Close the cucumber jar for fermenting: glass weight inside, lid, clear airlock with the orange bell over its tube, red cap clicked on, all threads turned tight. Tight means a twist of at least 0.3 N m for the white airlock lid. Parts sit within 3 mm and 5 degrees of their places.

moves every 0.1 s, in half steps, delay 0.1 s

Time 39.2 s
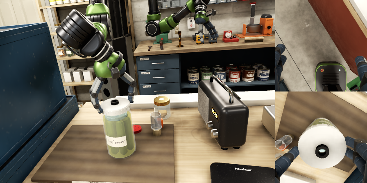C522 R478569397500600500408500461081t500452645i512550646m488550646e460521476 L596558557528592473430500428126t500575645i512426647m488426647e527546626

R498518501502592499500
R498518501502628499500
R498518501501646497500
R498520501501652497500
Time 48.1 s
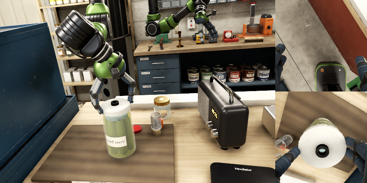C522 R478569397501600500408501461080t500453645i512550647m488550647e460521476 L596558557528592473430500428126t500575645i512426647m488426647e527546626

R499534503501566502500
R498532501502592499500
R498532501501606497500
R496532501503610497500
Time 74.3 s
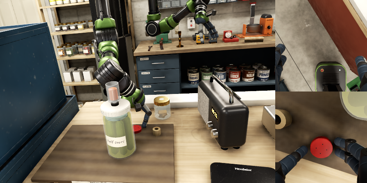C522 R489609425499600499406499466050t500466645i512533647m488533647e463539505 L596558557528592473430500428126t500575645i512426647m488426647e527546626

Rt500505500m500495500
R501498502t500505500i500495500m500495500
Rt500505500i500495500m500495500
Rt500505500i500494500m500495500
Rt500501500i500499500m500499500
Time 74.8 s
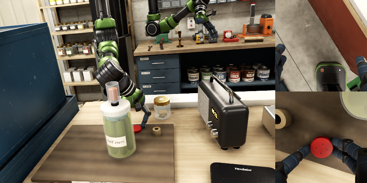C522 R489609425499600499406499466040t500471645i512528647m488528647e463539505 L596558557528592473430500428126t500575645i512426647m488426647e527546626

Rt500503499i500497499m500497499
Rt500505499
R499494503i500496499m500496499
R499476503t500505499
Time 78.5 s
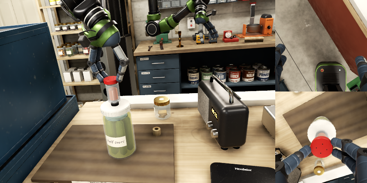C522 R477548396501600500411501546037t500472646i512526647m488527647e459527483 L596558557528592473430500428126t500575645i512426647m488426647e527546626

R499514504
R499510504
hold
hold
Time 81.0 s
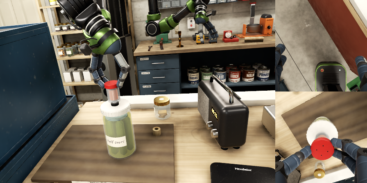C522 R478552396502600500411502546034t500475644i512525646m488526646e460528485 L596558557528592473430500428126t500575645i512426647m488426647e527546626

R497506505
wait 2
R497502505t500518494i500485496m500485496
R499496504t500501500i500499500m500499500
R499494504t500499500i500501500m500501500
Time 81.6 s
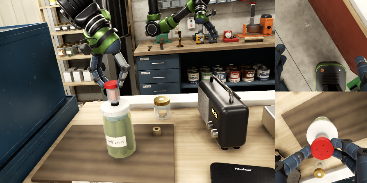C522 R478552396502600500411502546034t500475644i512525646m488526646e459528485 L596558557528592473430500428126t500575645i512426647m488426647e527546626

R500490506t500498500i500503500m500503500
R503468518496500501500t500498500i500503500m500503500
R509446535491500505500t500493500i500509500m500508500
R522440571480500510500t500484500i500515500m500514500
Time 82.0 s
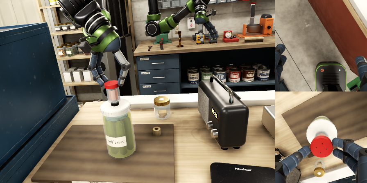C522 R478550397502600499411502546042t500471644i512529646m488530646e459528485 L596558557528592473430500428126t500575645i512426647m488426647e527546626

R533450607472500517500t500487501i500512500
R543464631467500521500
R543472639465500521500
R540478630468500518500
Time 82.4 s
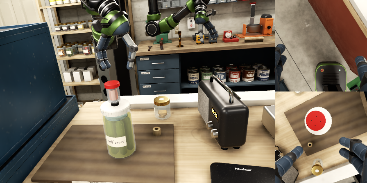C522 R483542412493599484411501546068t500457645i512542646m488542646e462535497 L596558557528592473430500428126t500575645i512426647m488426647e527546626

R532482611472502517500t500499500
R521488575
hold
R503496516496500501500
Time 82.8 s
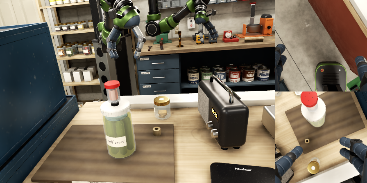C522 R488540428485594470411500546069t500456645i512542646m488543646e464543516 L596558557528592473430500428126t500575645i512426647m488426647e527546626

hold
hold
hold
hold
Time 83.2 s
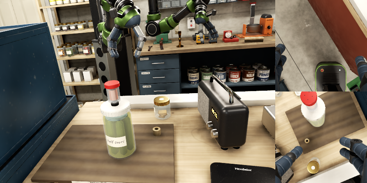C522 R488540429485594469411500546070t500456645i512542646m488543646e464543518 L596558557528592473430500429126t500575645i512426647m488426647e527546626

hold
hold
hold
hold
hold
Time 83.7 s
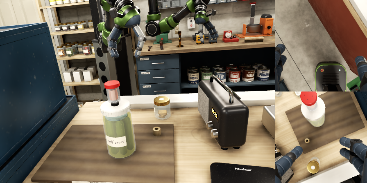C522 R488539429485594469411501546070t500456645i512542646m488543646e464543518 L596558557528592473430500428126t500575645i512426647m488426647e527546626

hold
hold
hold
hold
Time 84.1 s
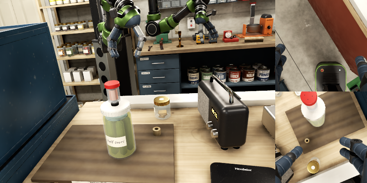C522 R488539429485594469411500546070t500456645i512542646m488543646e464543518 L596558557528592473430500428126t500575645i512426647m488426647e527546626

done
